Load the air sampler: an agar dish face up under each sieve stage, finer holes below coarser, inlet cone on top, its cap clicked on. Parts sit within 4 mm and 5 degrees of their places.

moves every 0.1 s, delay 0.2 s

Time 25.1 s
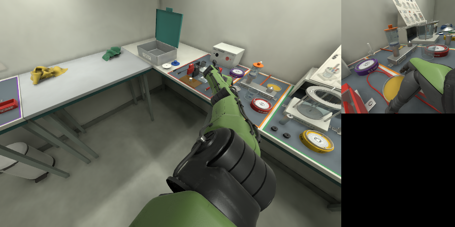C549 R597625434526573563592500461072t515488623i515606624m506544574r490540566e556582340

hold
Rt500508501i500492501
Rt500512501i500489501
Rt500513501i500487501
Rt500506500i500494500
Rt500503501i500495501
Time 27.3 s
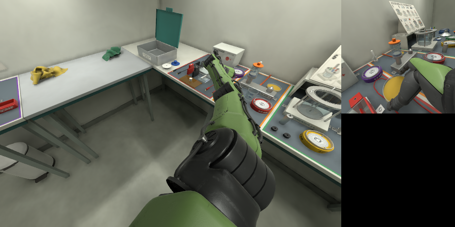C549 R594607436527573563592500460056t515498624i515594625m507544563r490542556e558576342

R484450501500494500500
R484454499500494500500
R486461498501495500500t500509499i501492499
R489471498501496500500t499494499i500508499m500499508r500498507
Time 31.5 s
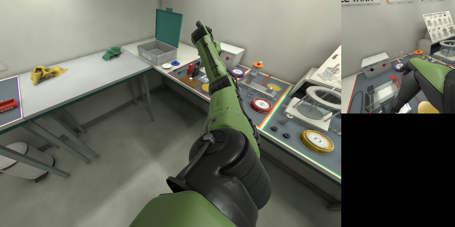C549 R557578445497575567600500505082t512490623i521605624m505568607r488559600e551573345

R448515506499485500500m500511503r500510504
R447515503499485500500m500511502r500510503
R447515501499485500500m500511502r500510503
R447515499499485500500m500512501r499511502
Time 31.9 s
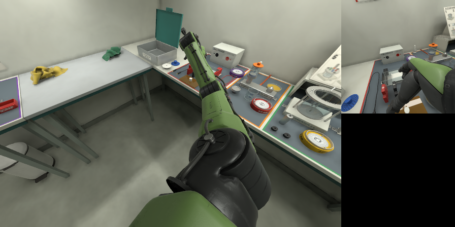C549 R535585447482576563596500528089t512490623i521605624m505581613r487571606e543579346

R447514497499485500500m500512501r499511502
R447514495499486500500m500512500r499511501
R447513493499486500500m500512499r499511500
R447513490499486499500m499512498r499512500
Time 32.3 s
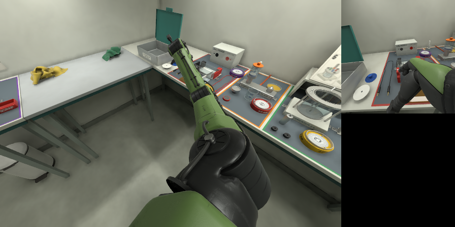C549 R512591447469577556588500548096t512490623i521605624m505596615r487584609e534585345

R448513488500486499500m499510499r499512499
R448513487500486500500m500507500r499511499
R448512485499486500500m500505501r500509499
R448510483499486499500m500505501r500506500
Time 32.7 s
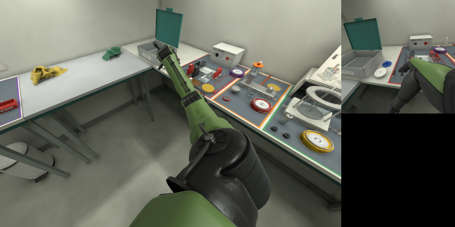C549 R490597442459578548576500565096t512490623i521605624m504611613r486599610e525590343

R449510481499486499500m500505500r500505500
R450510479499486499500m500505500r500504501
R450510477499486499500m500505500r500504501
R451509476500486499500m500504500r500504501
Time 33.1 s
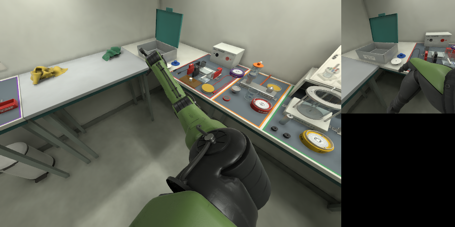C549 R468602435451579538561500579096t512489623i521605624m504618615r485609609e515595340

R451508474500486500500m500504500r499504500
R452507472499487499500m500504500r499505500
R453507470499487499500m500504500r499505500
R454506468500486499500m500504500r500504500
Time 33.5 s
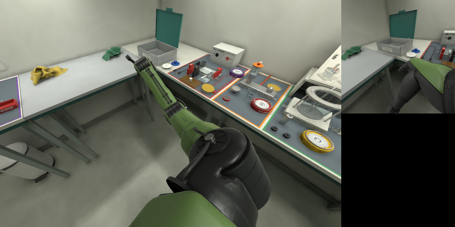C549 R448606424446580527544500590096t512489623i521605624m504624614r485614610e505599335

R455506467500486499500m500504499r500505499
R457505466499487499500m500504499r500505499
R458505464499487499500m500504499r500505499
R459504462500486499500m500504499r500504499
